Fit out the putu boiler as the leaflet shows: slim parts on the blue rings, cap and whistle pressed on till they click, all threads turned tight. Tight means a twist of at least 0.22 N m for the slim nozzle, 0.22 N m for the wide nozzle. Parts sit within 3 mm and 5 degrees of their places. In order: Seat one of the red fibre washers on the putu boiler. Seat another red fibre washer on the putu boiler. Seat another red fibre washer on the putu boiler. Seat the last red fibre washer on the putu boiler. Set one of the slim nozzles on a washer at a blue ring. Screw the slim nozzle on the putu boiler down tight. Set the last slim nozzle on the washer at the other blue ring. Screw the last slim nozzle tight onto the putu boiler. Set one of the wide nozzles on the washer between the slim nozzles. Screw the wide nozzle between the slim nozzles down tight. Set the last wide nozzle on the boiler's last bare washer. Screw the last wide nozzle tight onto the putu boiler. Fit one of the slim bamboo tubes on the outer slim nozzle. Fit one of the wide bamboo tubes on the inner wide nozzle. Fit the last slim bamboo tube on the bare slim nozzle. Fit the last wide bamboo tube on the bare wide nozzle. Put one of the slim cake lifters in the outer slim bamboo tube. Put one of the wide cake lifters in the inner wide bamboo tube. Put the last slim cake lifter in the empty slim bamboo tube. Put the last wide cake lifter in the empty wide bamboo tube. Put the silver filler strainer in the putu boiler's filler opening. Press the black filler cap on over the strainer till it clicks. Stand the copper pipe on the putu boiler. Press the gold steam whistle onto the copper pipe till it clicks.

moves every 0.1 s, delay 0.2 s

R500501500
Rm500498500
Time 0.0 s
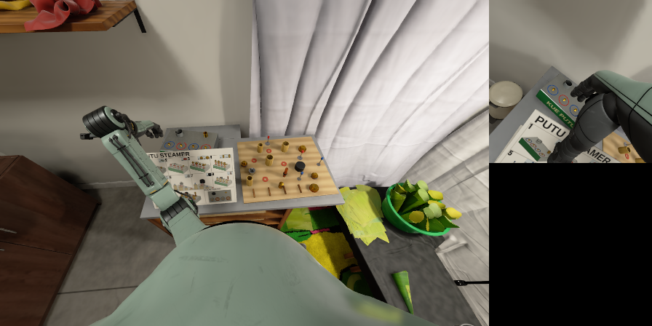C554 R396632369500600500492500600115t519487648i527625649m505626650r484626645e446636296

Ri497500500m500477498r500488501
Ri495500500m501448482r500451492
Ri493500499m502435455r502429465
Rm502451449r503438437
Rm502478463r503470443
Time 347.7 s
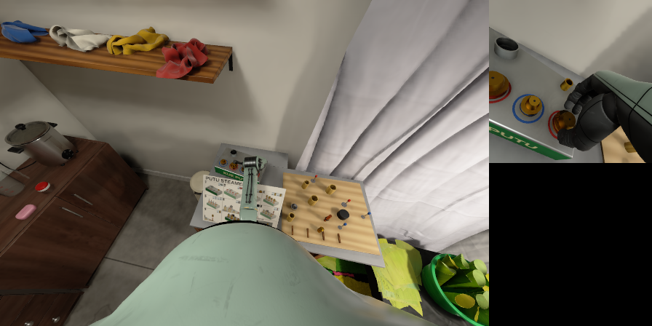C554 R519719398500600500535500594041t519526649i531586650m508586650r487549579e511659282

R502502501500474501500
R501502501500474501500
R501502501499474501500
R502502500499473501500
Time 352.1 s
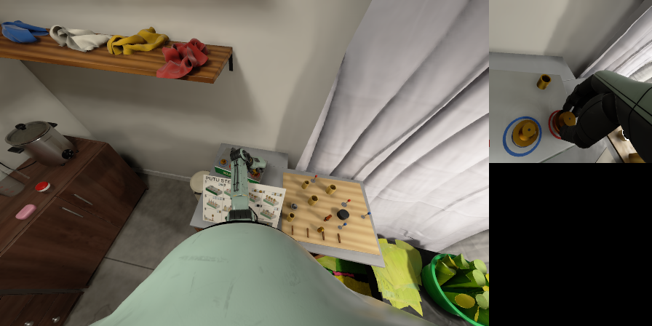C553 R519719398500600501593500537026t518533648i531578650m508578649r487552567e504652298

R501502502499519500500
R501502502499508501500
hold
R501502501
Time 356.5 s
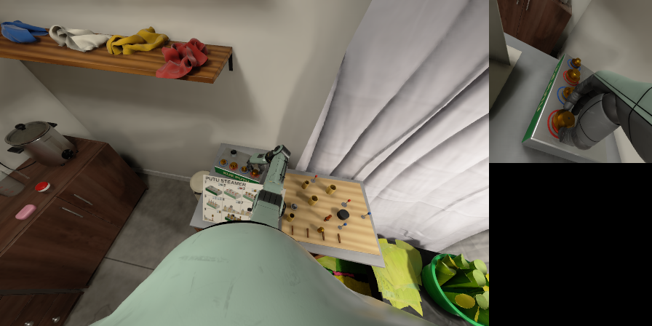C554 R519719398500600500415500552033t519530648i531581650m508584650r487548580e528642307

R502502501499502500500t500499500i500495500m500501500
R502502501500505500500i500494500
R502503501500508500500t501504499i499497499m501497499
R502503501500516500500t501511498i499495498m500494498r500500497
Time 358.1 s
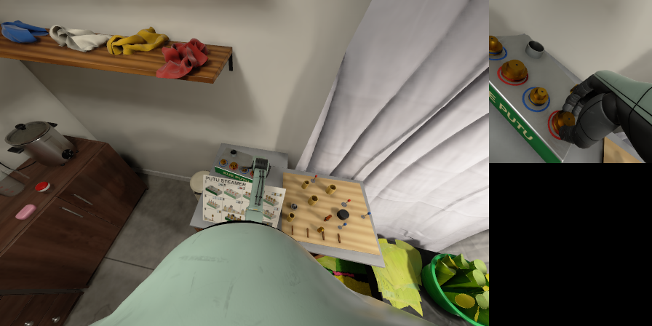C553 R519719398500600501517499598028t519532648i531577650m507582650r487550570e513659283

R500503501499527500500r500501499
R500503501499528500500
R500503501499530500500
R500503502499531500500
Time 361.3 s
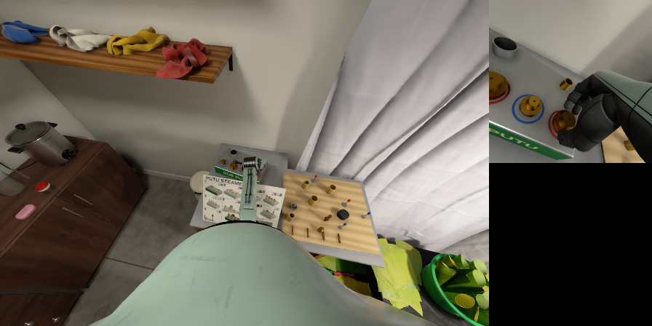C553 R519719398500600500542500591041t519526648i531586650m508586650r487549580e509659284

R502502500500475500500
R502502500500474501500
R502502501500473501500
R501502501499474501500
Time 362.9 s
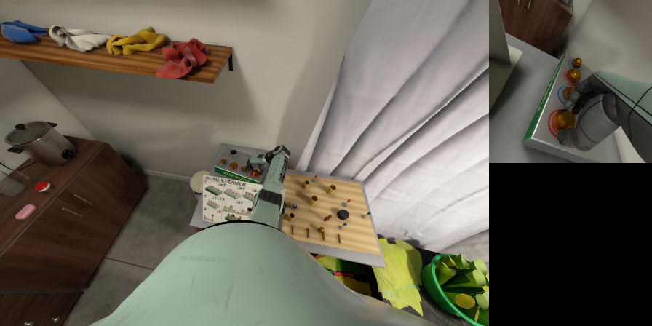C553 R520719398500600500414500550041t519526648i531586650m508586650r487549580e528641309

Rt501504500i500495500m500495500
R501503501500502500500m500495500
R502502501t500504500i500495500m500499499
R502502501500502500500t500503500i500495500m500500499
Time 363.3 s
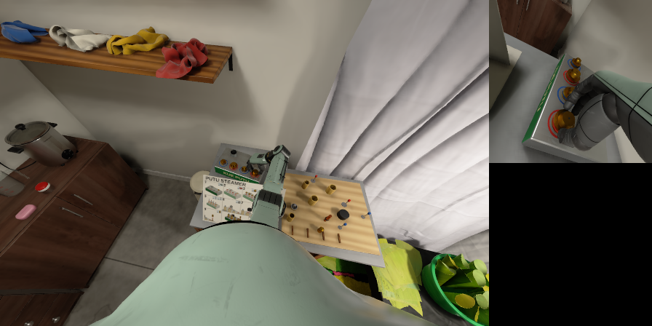C554 R519719398500600500415500552035t520529648i531581650m508583651r487549580e528642307

R503502502500503500500t500503500i500495500
R502502501500505500500t500500501i500495500
R502502501500509500500t500502500i499498500m500498500
R501503501500518500500t500507499i499496499m500495499r500500498
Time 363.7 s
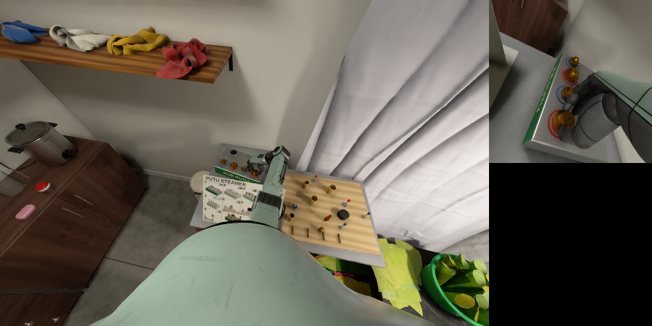C554 R520719398500600500417500555031t520531649i532578650m508584650r487549580e528643307

R501503501500527500500t501513497i498494498m500493498r500500496
R501503500500530500500t502514496i499493497
R501503501500530500500t502516496i498491497m500491497r500500496
R501503501500530500500t502515496r500500497
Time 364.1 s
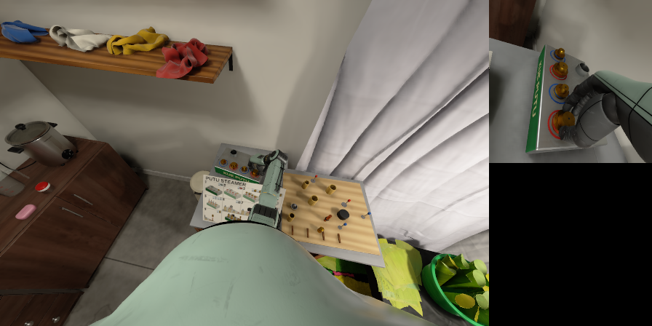C553 R519719398500600500443500582029t519532648i531577650m508583650r487549576e522652295

R501502501500528500500r500500497
R501502501500526500500r500501497
R500502501500526500500r500501497
R500502501500526500500
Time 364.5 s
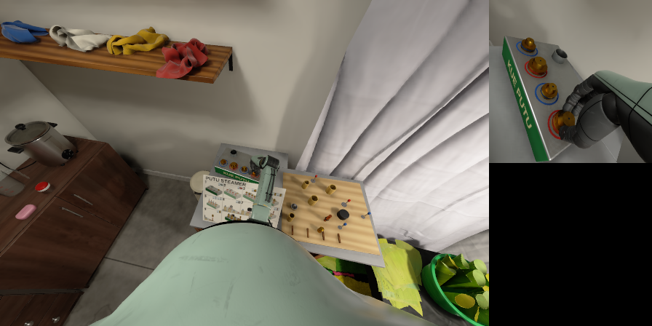C553 R520719398499600500479500598028t519532648i531577650m508582650r487549573e518657287

R500502501500526499500t503515497i499491498r500501497
R500502501499526499500
R500502501499527500500
R500502501500527500500t504516496r500501498
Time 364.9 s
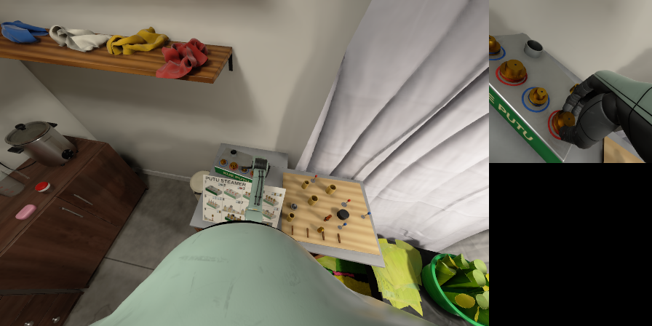C553 R519719398500600501524500597028t518532648i531577650m508582650r487550569e512659283

R500502501500527500500
R500502501499528500500
R500502502499530500500
R499503502499531500500
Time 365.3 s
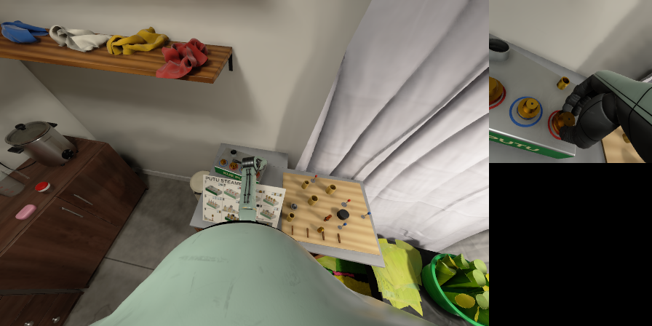C553 R520719398500600501562499578028t518532648i531576650m508582650r487551567e508658286

R499503502499533500500t506516496m499491497
R499503502499534500500
R499502502498533500500
R500502503498530501500
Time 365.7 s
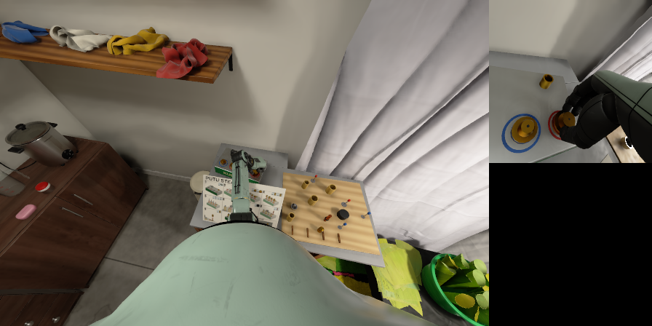C553 R519719398500600502592499538028t518532648i531576650m508582650r487551567e504652297

R500503503499527501500
R499502503499520500500
R499502503499510501500
hold
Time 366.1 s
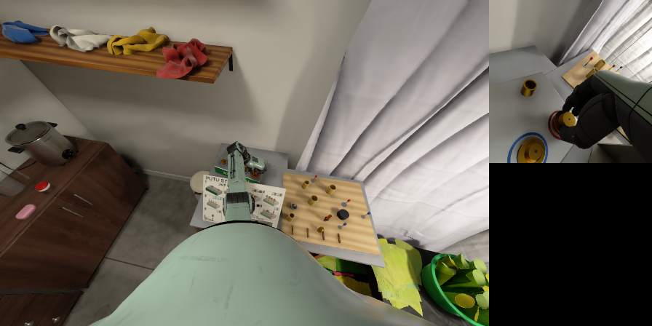C553 R520719398501600501600499499028t518532648i531576650m507582650r487551567e501642311

hold
R500502503499499501500t505512498i499494498m500493498
R500502503499498501500t502504499i500498499m500498499
R500502503500497501500t500499500i500501500m500501500
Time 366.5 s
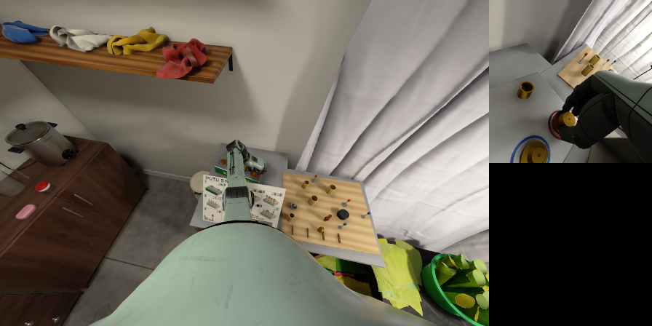C553 R520719398501600500600499497028t518532648i531577650m507582650r487551567e501641313

R500502503500496501500
R500502502500493501500t500499500i500501500m500501500
R500502501500488500500t500499500i500502500m500501500
R501502500499478500500t500497500i500504500m500502500
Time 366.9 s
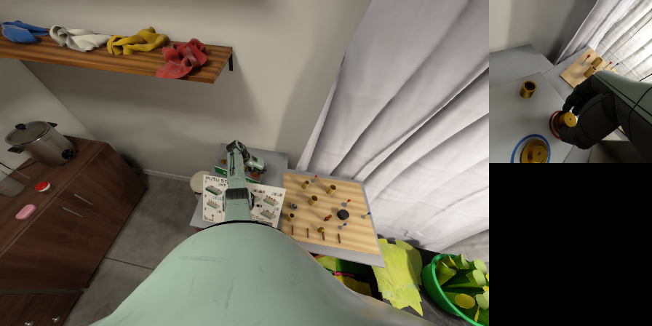C554 R519719398500600501600500503031t517531648i531577650m507584650r487551567e501643310

R501502499499470501500t501495500i500508500m501505499r500499504
R501502499500467501500t501496500i500508500m501504500r500497507
R501502499501467500500t502498500i500505500m501501500r500498509
R502502499501467500500m500498500r500499507
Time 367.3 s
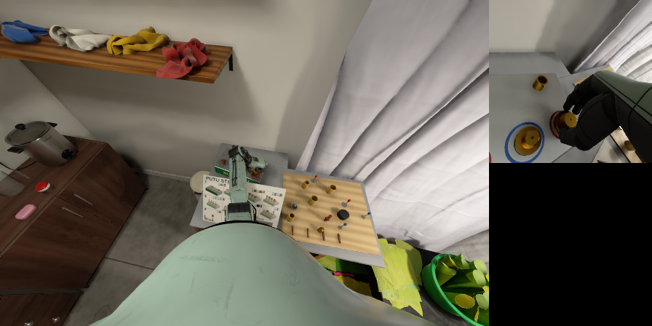C554 R519719398500600500590500543041t518527648i531585650m508589650r487550571e504652297

R501502500500468500500m500497500r500500505
R501502500500470501500r500500503
R501502500500471501500
R502502500500472500500r500500501
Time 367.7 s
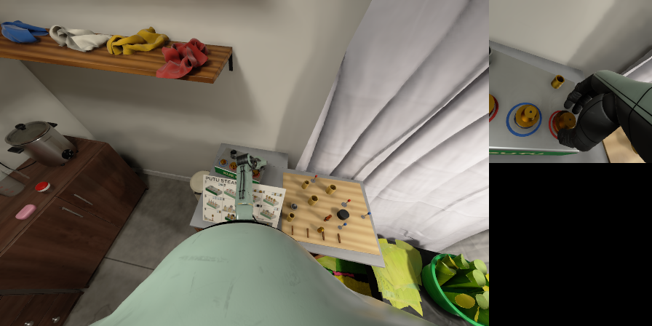C553 R519719398501600500564500577041t519526648i531586650m508586650r487549578e507657288

R502502500500473501500
R502502500500474501500
R502502500500474501500
R501503500500474501500
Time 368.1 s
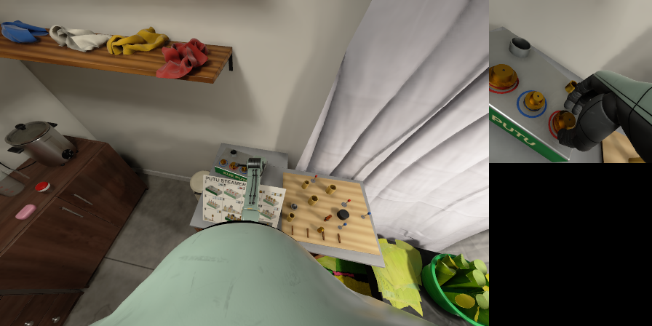C553 R519719398501600500522500598041t519526648i531586650m508586650r487549579e512659283

R502503501500474501500
R502502501500474501500
R502502500499473501500
R501502500499472501500
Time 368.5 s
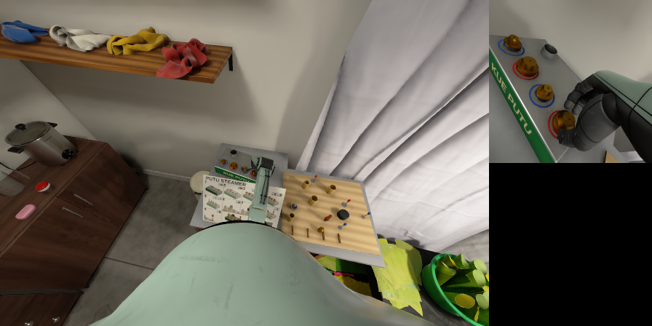C554 R519719398500600501482499598041t519526648i531586650m508586650r487549579e516658286

R501502501499471501500
R502502501499470500500
R502502501499469500500
R502502501499469501500
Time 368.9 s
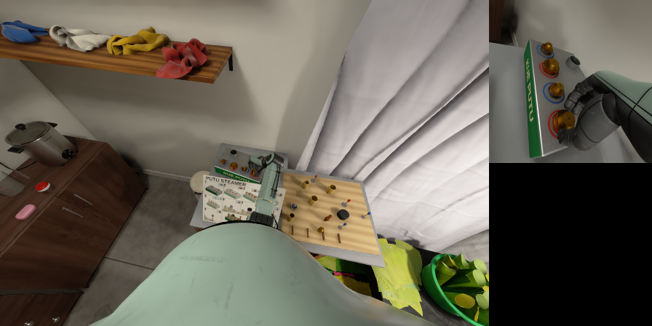C554 R519719398501600500441500580041t519526648i531586650m508586650r487549579e522652295

R502502501499471501500
R502502501499482501500
R501501502499494501500
hold
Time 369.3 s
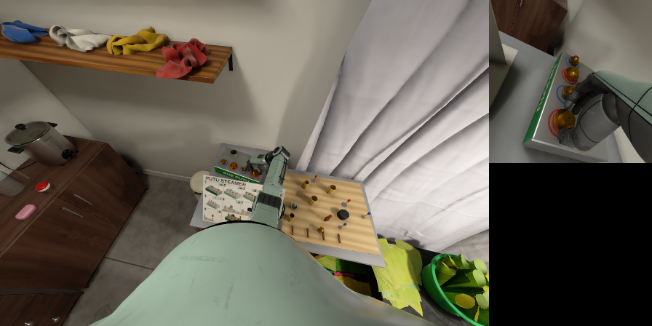C554 R519720398500600500414500551041t519526648i531586650m508586650r487549579e528642308

R501502501500500500500
hold
Rt500501500i499497500m500498500
R502503502500501500500t500504500i499494500m500495500
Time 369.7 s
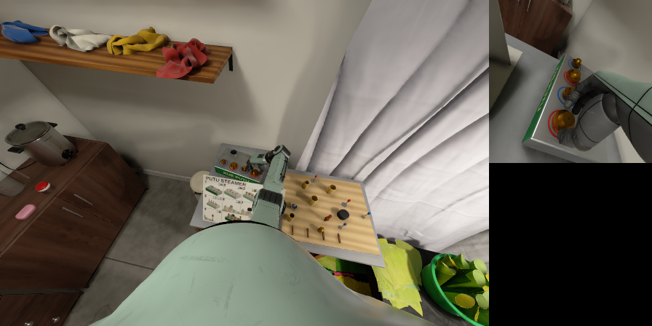C553 R519719398500600500414500551041t519526648i531586650m508586650r487549579e528641309

Rm500495500
R502502501500501500500t500504500i500494500m500495500
R502502501499502500500t500503500i500494499m500500499
R502503501499502500500t500503500i500494500m500500499
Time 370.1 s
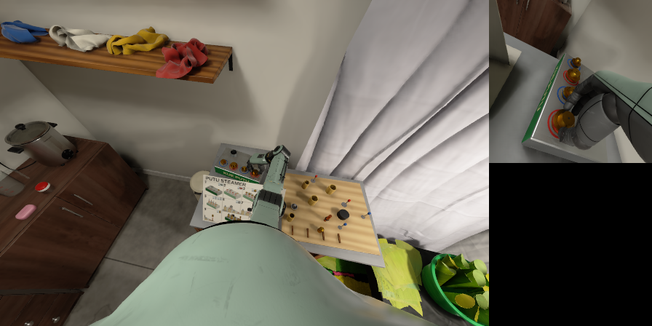C554 R519719398500600501414500551034t519530648i530581650m508583651r487549579e528641308

R502503501500503500500t500499500i500499500m500498499
R502503501500505500500t501504499i500497499m500495499r500500499
R502503501500509500500t501510498i499495498m500492498r500500496
R501503501500518500500t501515497i499492498m500490497
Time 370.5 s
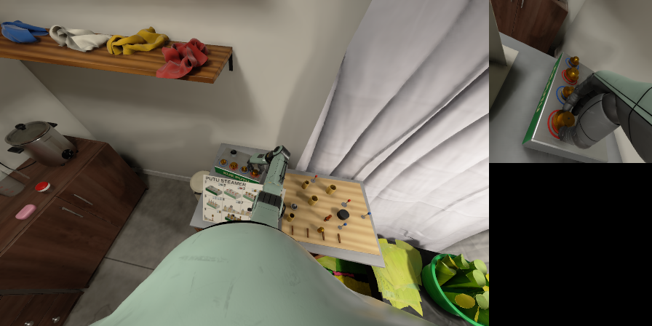C553 R520719398500600500417500556031t519530648i531578650m508583650r487549579e527643306

R501502501500527500500r500500496
R501502500500530500500r500500497
R501502500500530500500t502514497r500500497
R501503501500530500500m499490497r500501497
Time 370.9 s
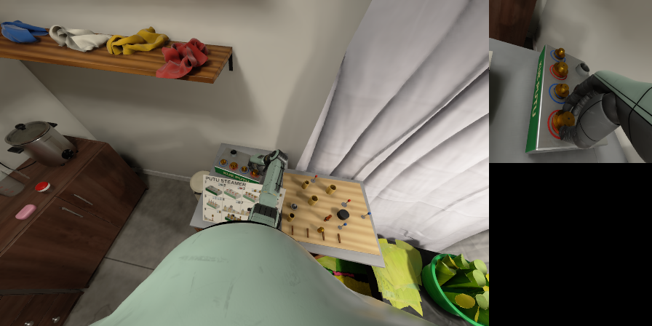C553 R519719398500600500443500582029t518532648i531577650m508582650r487549574e522652295

R501503501500529500500r500501497
R500502500500527499500
R500502501500526499500t503514497m500491497r500501497
R500503501500526500500
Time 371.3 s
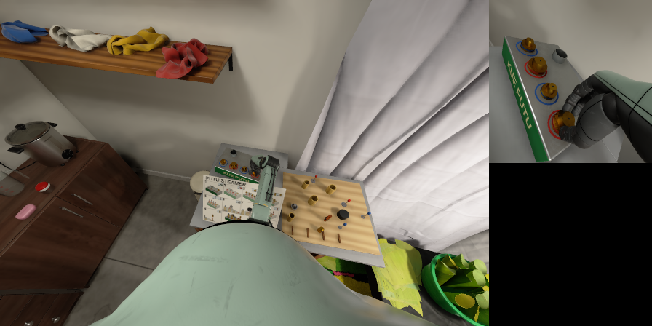C553 R520719398500600500483500599028t518532648i531577650m507582650r487550571e516657286

R500502501500526500500
R500502501500525500500r500501498
R500502501500526500500
R499502501500526500500
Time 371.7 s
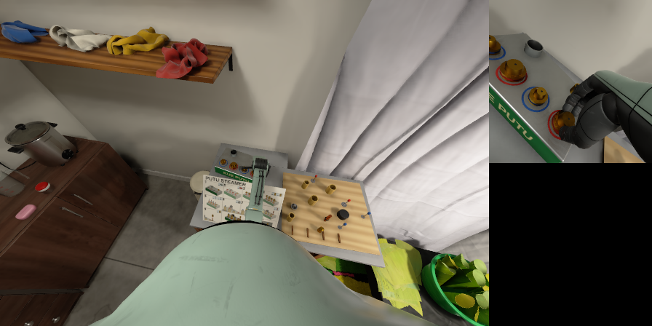C553 R520719398499600500518500598028t518532648i531577650m508581650r487551569e513659283

R499502502499526499500
R499502502499528500500
R499503502500530500500
R499503502500531500500
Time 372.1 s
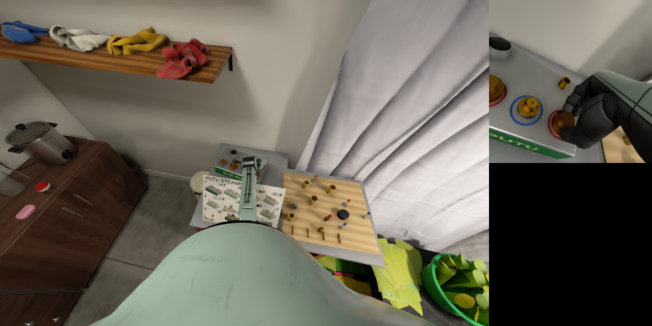C553 R520719398500600500561500580028t518532648i531577650m508582650r487551567e508658286

R499503502499532500500t505514497
R499503503499534500500
R499502503499534500500
R499502503499531500500
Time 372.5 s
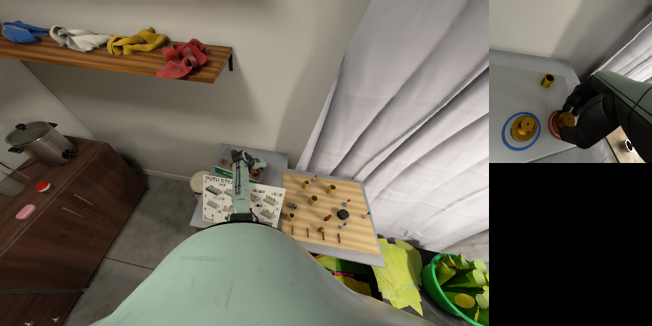C553 R520719398500600501591499541028t517532648i531576650m508582650r487551567e504652297

R499503503500528501500t506514497
R499503503500523501500
R500502503499512501500
hold
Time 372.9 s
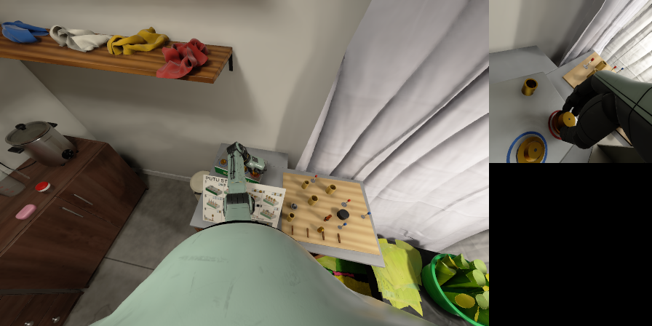C553 R520720398501600501600499499028t517532648i531577650m508582650r487551567e501642311

Rt507514497
hold
Rt504509498i499496499m500494498
Rt500502500i500499500m500499500
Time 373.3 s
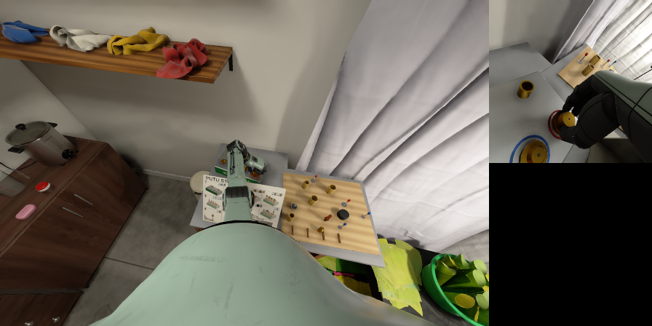C553 R520719398501600500600499497028t518532648i531577650m508582650r487551567e501641313

R499502504500498500500t499500500i500501500m500501500
Rt500499500
R500503502501496501500t500499500i500501500m500501500
R501502501501491501500t500498500i500502500m500501500
